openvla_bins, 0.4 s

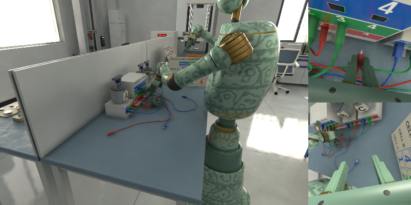R 252 -424 1443, -51 86 -8, 1 10 99, 50. L -18 -63 1266, -37 79 48, 30 -39 87, 11. Base. Camera 499, 1 -92 -40

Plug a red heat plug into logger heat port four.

128 128 128 128 128 128 116 125 128 129 128 128 128 0 128 128 128
